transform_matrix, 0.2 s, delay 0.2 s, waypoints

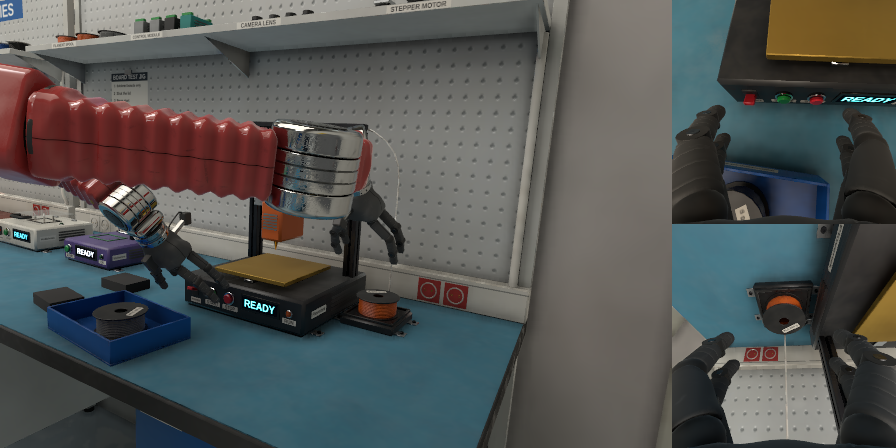R 604 -581 1035, 48 -15 -87, 30 95 0, 111, tips 18 -64 147, 18 64 147, -18 64 147, -18 -64 146. L 527 -220 935, 61 -18 -77, -28 -96 0, 126, tips 18 74 147, 18 -74 147, -18 -74 147, -18 74 147. Camera -307 -698 1226, 97 20 -15, 21 -98 6
right matrix: -0.826 0.299 0.478 0.604 0.258 0.954 -0.150 -0.581 -0.501 0.000 -0.865 1.035; gripper: 0.111; thumb: 0.018 -0.064 0.147; index: 0.018 0.064 0.147; middle: -0.018 0.064 0.147; ring: -0.018 -0.064 0.146
left matrix: 0.738 -0.279 0.615 0.527 -0.211 -0.960 -0.182 -0.220 0.641 0.004 -0.768 0.935; gripper: 0.126; thumb: 0.018 0.074 0.147; index: 0.018 -0.074 0.147; middle: -0.018 -0.074 0.147; ring: -0.018 0.074 0.147

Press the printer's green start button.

right matrix: -0.826 0.297 0.478 0.604 0.257 0.955 -0.149 -0.581 -0.501 0.000 -0.866 1.035; gripper: 0.113
left matrix: 0.739 -0.278 0.614 0.527 -0.210 -0.961 -0.182 -0.219 0.641 0.005 -0.768 0.935
